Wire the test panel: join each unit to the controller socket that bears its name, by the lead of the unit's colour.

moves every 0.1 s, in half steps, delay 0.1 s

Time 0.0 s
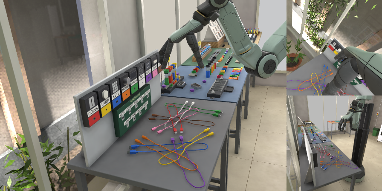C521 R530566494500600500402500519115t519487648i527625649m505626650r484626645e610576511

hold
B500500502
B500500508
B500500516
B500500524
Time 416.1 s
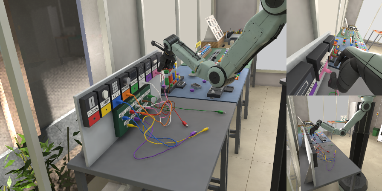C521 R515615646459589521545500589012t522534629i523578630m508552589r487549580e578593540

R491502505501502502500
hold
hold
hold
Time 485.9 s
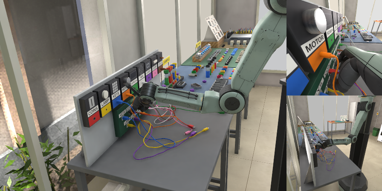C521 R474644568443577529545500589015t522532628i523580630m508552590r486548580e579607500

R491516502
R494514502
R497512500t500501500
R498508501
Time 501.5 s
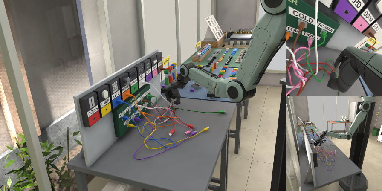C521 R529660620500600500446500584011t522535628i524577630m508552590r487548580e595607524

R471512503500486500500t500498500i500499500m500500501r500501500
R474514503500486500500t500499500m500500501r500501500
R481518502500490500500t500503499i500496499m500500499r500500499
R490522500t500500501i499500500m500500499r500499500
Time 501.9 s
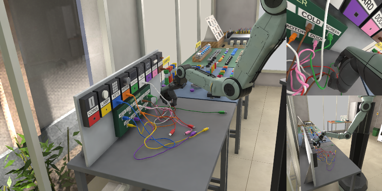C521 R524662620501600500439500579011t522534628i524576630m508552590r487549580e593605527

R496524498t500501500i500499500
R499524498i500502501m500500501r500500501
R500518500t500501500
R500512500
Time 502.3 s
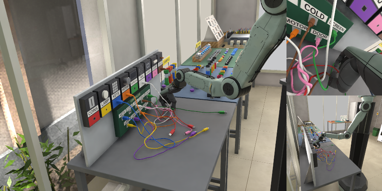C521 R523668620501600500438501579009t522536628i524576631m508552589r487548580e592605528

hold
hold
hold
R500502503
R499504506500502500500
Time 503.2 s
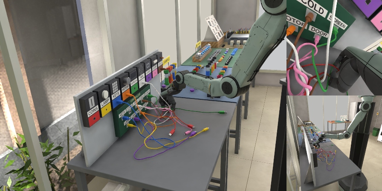C521 R522671622501600500440501580009t522536628i524577631m508552590r487548580e591604529

hold
R500502500500500500500t500499501
Rt499499501
R500500500
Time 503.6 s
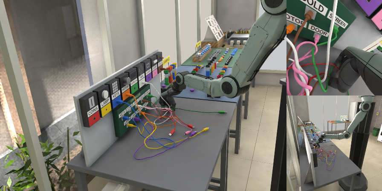C521 R522672622500600500440500580010t522536629i524577631m508552590r487548580e591604529

Rt500501500i500498500
Rt500505500i500495500
Ri500495500
Ri500495500
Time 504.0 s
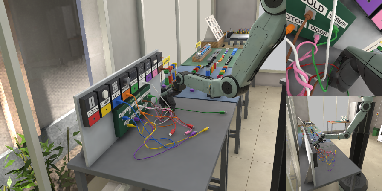C521 R522672622500600500440500580005t522538629i524573631m508552590r487548580e591604529

Ri501495500
Ri501495500
Rt500503500i501494500
Rt500504500i500495500
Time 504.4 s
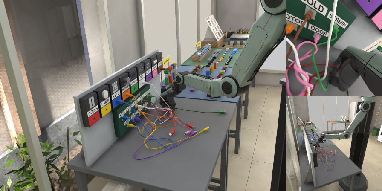C521 R522672622500600500440500580000t522541629i525567631m508552590r487548580e591604529

Rt500505499i500495499
Rt500505499i501495498
Rt500505500i501495499
Rt500504500
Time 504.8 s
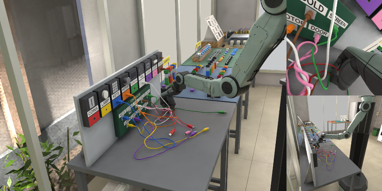C521 R522672622500600500440500580000t522546629i526561631m508552590r487548580e591604529

Rt500505500
Rt500506499
hold
Rt501507499i500497498
Rt501503497m500500499r500500499
Rt501506496i501494496m500500497r500500497
Rt502508495i502491494m500499496r500500496
Rt502509495i502491494m500500496r500500496
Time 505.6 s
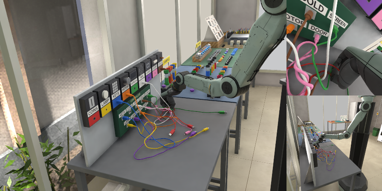C521 R522672622500600500440500580000t521548630i525562632m508552588r487548579e591604529

Rm500500496r500500497
Rm500500496r500500497
Rm500500496r500500497
Rm500500496r500501497
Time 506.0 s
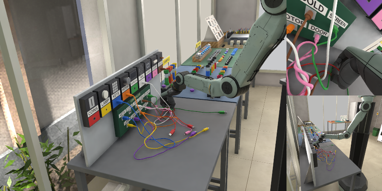C521 R522672622500600500440500580000t521549629i525562631m508552582r487549573e591604529

Rm500500496r500501497
Rm500500496r500501497
Rm500501497r500501497
Rr500501498
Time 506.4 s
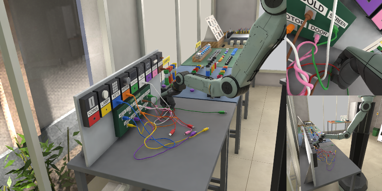C521 R522672622500600500440500580000t521549629i525562631m508552578r487550570e591604529

Rm500501499r500502499
Rt502510495i502491494
R503498500t503516491i503485490m500500501r500500501
R506492501t505524484i504478483
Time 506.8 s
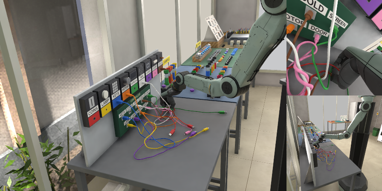C521 R522672622500600500440500580000t521549629i526562631m508554576r486552568e591604529

R511484504500498500500t506525483i504477482
R518476506500496500500m500501500r500500499
R523474509500494500500t506524483m500501499r500501499
R527476514500494500500
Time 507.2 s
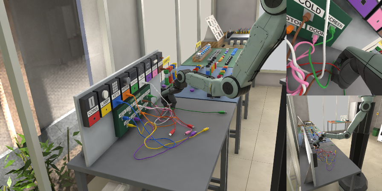C521 R525668623500600500439500579000t520550629i526561630m508554577r487551569e593604529

R535480520500492500500
R540484524500490500500
R543486530500490500500
R544486531500492500500
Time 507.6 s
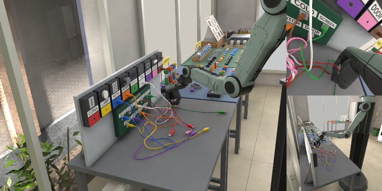C521 R533664628500600500434500575000t520550629i526561630m508554576r487552568e597604532

R545486530500492500500
R543488527499490498500
R533490522499492498500
R524494517500496500500
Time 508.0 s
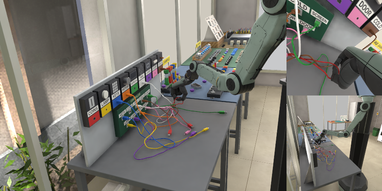C521 R542661633500600500429500570000t520550629i526561630m508554576r487552568e599603536

R512498508500498500500
hold
R500498500
hold
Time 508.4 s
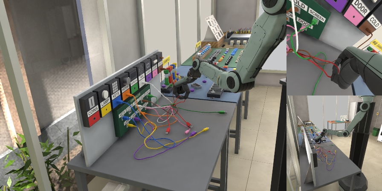C521 R545660636500600500428500569000t520550629i526561630m508554576r487552568e600602537

hold
hold
hold
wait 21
R504498505500498500500
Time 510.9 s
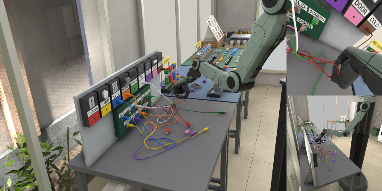C521 R545660636500600500428500569000t520550629i526561630m508554576r487552568e600602537

R510496510
R519494520500496500500
R527492527498494501500
R531490531498494501500
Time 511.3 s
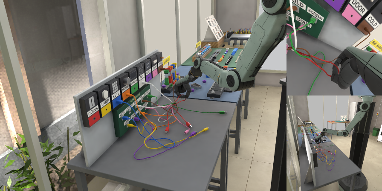C521 R549659640500600500425500567000t520550629i526561630m508554576r487552568e601600541

R531490531500494500500
R532488533500494500500
R533490530500494500500
R533490530
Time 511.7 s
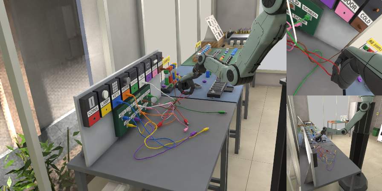C521 R556657647500600500422500563000t520550629i526561630m508554576r487552568e603596548

R529490528500496500500
R521492522500496500500
R514496514500496500500
hold
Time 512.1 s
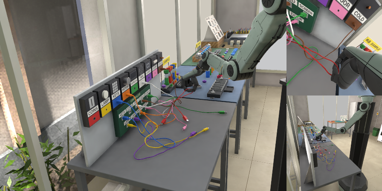C521 R560655651500600500421500561000t520550629i526561630m508554576r487552568e604593552

R501498502
hold
hold
hold
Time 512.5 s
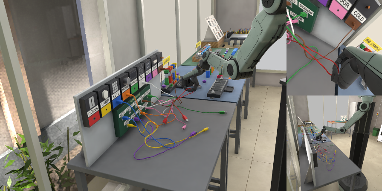C521 R561655652500600500421500561000t520550629i526561630m508554576r487552568e605592553

R504496505
R508490509
R511482517
R516476523
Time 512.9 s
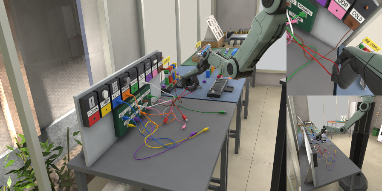C521 R562653654500600500420500561000t520550629i526561630m508554576r487552568e605591555

R519474526
R519474526
R515480521
R509486514
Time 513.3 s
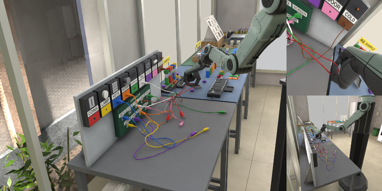C521 R565648658500600500421500561000t520550629i526561630m508554576r487552568e606588559

R505492506
hold
hold
hold
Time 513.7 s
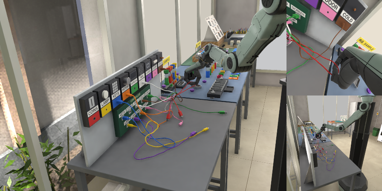C521 R566647659500600500421500561000t520550629i526561630m508554576r487552568e606587560

R505496506
R507490512
R512482518
R518476524
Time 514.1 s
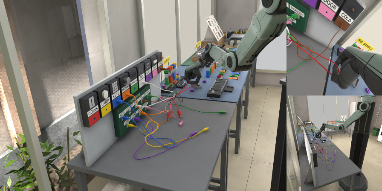C521 R567646661500600500420500561000t520550629i526561630m508554576r487552568e606586561

R519474526
R519472526
R514480520
R510486515
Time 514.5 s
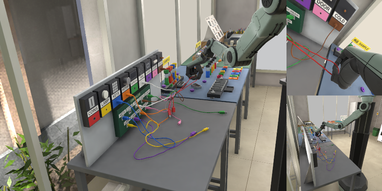C521 R571640667500600500421500561000t520550629i526561630m508554576r487552568e608580567

hold
R503496503
hold
R503498500
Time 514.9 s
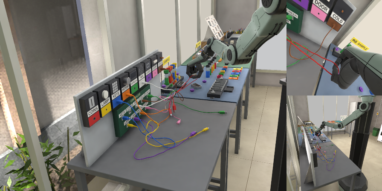C521 R571639667500600500421500561000t520550629i526561630m508554576r487552568e608579568

hold
R504496502
R505492506
R509484511
R514476517
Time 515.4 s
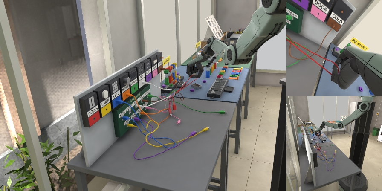C521 R572638668500600500420500561000t520550629i526561630m508554576r487552568e608578569

R519470520
R521468522
R517470520
R511478514
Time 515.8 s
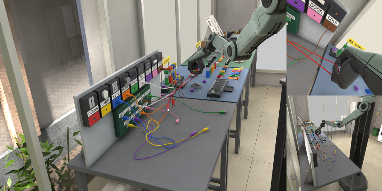C521 R575632672500600500420500561000t520550629i526561630m508554576r487552568e610573573

R509488508
R505496503
hold
hold
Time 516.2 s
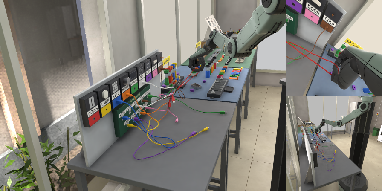C521 R576630673500600500420500561000t520550629i526561630m508554576r487552568e610572574

R504494505
R508486509
R514478514
R518470519
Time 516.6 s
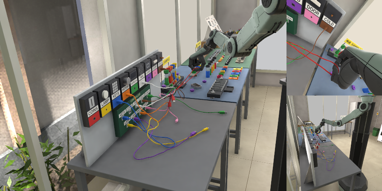C521 R577628674500600500420500561000t520550629i526561630m508554576r487552568e611570575

R519468520
R518468522
R514476517
R511482514
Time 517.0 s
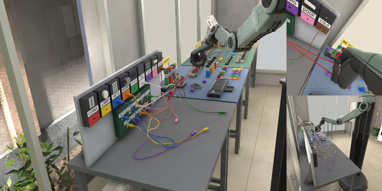C521 R580623678500600499421500561000t520550629i526561630m508554576r487552568e612565578

R511490507
hold
hold
hold
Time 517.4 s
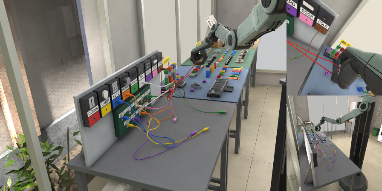C521 R580621679500600500420500561000t520550629i526561630m508554576r487552568e612564579

hold
hold
hold
hold
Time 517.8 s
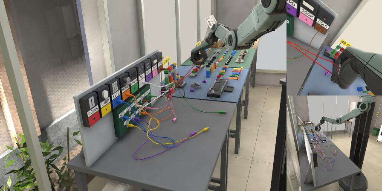C521 R580621679500600500421500561000t520550629i526561630m508554576r487552568e612564579

hold
hold
hold
R500496500501500502500
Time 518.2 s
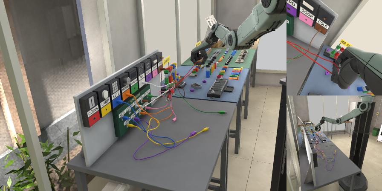C521 R580621679500600500421500561000t520550629i526561630m508554576r487552568e612564579

R492496491503498503500
R481498477504496505500
R469494463505496506500
R466480453505496509500
